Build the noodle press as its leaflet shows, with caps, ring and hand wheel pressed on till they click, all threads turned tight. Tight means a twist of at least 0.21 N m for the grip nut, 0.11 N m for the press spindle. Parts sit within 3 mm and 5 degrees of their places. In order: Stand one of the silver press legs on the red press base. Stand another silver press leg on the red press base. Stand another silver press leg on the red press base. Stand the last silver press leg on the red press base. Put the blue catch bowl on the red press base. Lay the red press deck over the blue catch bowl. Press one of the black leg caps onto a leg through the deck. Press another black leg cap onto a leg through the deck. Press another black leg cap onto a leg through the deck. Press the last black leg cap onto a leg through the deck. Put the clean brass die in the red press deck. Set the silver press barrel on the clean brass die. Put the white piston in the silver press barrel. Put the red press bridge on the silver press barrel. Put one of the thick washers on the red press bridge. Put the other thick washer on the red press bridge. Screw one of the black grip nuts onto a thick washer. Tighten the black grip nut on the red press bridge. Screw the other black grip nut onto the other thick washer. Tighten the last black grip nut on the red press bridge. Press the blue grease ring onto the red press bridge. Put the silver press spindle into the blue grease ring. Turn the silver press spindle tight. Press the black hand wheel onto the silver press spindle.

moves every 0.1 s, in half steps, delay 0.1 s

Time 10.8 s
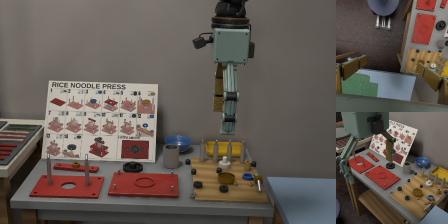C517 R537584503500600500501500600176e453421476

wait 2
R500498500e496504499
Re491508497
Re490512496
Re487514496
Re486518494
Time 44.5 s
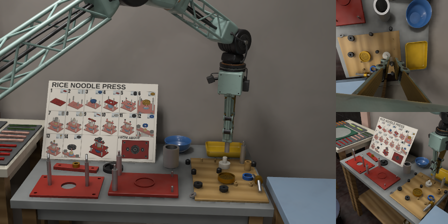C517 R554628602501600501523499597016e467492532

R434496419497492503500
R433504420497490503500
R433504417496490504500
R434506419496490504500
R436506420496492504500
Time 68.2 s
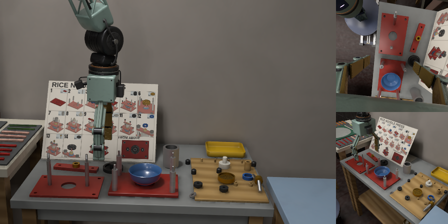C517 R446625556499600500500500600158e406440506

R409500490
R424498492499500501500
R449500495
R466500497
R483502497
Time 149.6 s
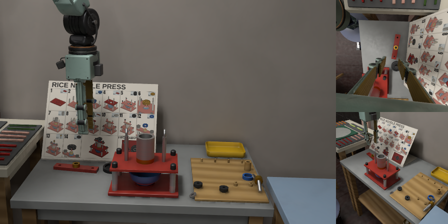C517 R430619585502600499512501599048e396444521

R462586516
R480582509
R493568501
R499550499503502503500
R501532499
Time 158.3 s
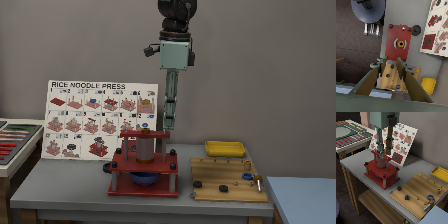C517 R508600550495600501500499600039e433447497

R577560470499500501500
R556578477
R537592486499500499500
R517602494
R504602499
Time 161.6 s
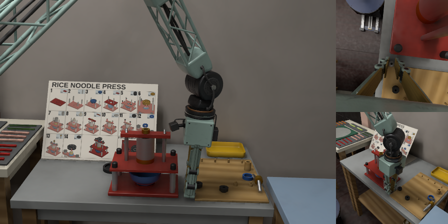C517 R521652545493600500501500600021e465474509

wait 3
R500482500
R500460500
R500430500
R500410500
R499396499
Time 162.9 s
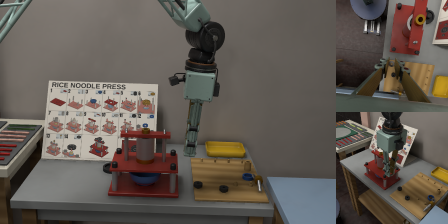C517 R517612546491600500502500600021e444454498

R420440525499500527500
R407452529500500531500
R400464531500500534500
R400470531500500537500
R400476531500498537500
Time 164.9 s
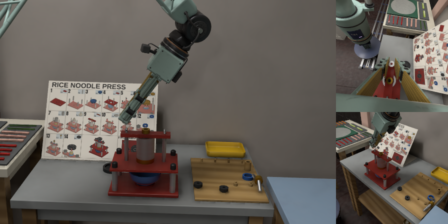C517 R471599560444583500500500600021e442456507

R501532501
R501528499
R500520500
R500514500
hold
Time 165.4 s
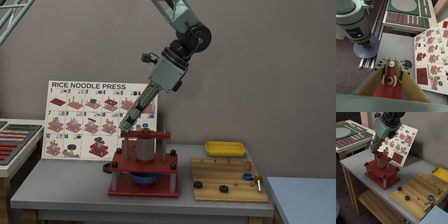C517 R471606560443582499500500600021e446459509

hold
hold
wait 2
R500502500
hold
hold
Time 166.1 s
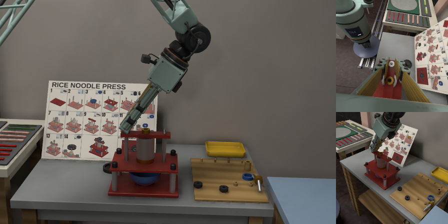C517 R471606560444583500500500600021e445459509

R500500500
R500498500500500500517
hold
hold
hold
hold
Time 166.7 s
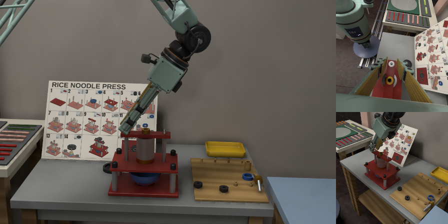C517 R471606560444583500500500600038e445459509

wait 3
R500482500500500500514
R501462501
R516444504499502496500
R535444507497504494500
R565464511496508490500
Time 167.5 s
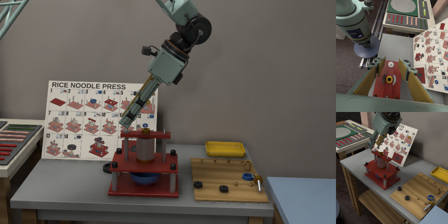C517 R473597561446584500501501600052e442455506

R589492515494510486500
R599518519493512485500
R601532520494512483500
R603538520496512482500
R601538517496512482500
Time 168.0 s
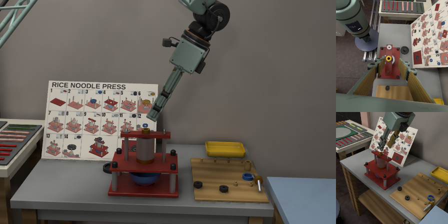C517 R498597565456590500511506599052e451463509

R602540519496512479500
R602540519496512479500
R601538517497512477500
R602540519498512479500
R601540520498512479500
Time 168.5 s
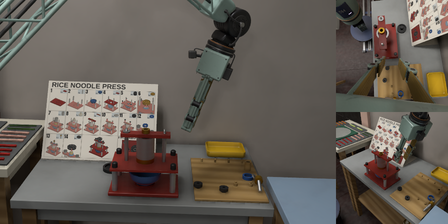C517 R525607569470596499523508597052e463475514

R603542520500512477500
R601538517500512477500
R601538517500512477500
R598546517500512477500
R595552517500512477500
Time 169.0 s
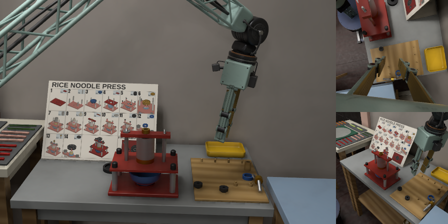C517 R553617574486599499535506594052e474488518

R585566516500510480500
R571576513501508482500
R550578509503506486500
R528570505503504489500
R514556503
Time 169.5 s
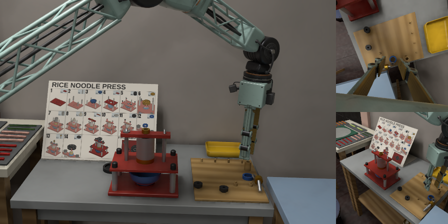C517 R572635577497600499543502590052e482502522

R504538501
R501518501
hold
hold
hold
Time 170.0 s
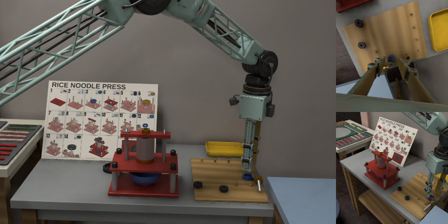C517 R573642578500600500543500590052e483504523

hold
hold
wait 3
R499512499
R497524497
R497534497
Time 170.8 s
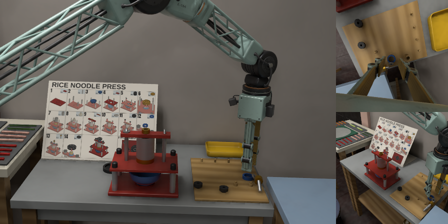C517 R572644577500600500543500590052e483505523

R500534497
R501528499
R500520500
R499510501
hold
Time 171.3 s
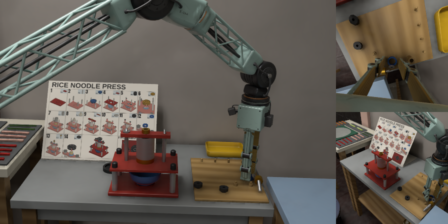C517 R572651577500600500543500590052e485508524

hold
R500498500500500500474
hold
hold
hold
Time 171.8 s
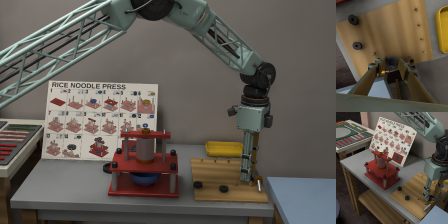C517 R572651577500600500543500590038e485507524

hold
hold
hold
hold
R494500503
R489498503
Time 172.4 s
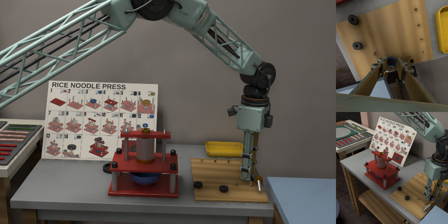C517 R572651577500600500543500590036e485507524

R484498504
R483500503
R482500504
R477500506
R470500507
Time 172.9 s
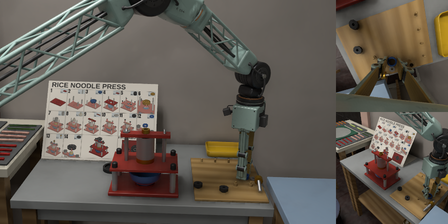C517 R567651579500600500543500590036e482504525

R466500509
R470500507
R480500506
R490502504
hold
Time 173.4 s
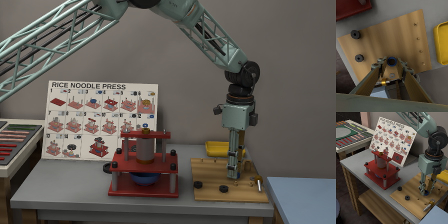C517 R560651580500600500543500590036e478500527

hold
hold
R500502500500500500513
hold
hold
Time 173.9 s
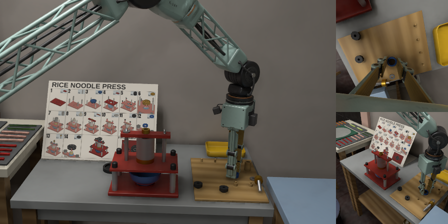C517 R560651581500600500543500590036e478501527

hold
hold
R501498499
hold
hold
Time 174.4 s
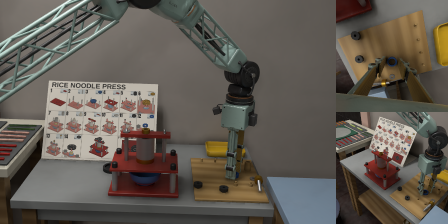C517 R560651580500600500543500590049e479501526

hold
R500486500500500500490
R503474500500504500500
R511470497500516500500
R523478494500530500500
R532484490500544500500
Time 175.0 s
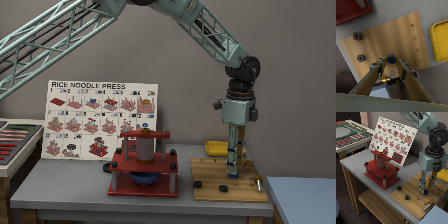C517 R562646580500600500551500586039e478499525

R539488488500554500500
R542492485500558500500
R544496487500556500500
R538502490500550500500
R530508493501540499500
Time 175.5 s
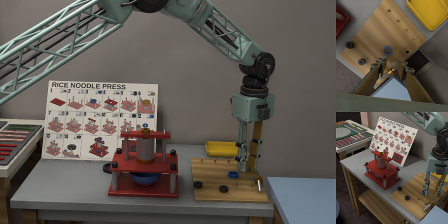C517 R573643577499600500587501550039e484505523

R520512494501528499500
R513516496500516497500
hold
R500502500
hold
